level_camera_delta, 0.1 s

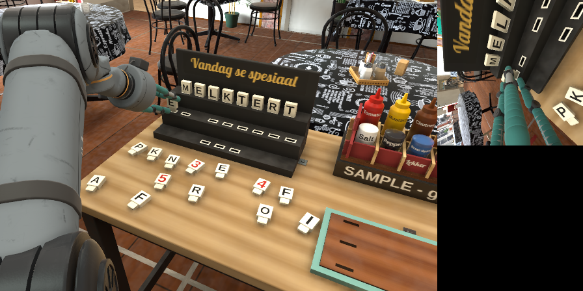R -140 407 780, 36 58 74, 67 40 -63, 35. Base. Camera 511, 0 58 81, 100 -1 0

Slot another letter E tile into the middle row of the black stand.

R500509500500500500492
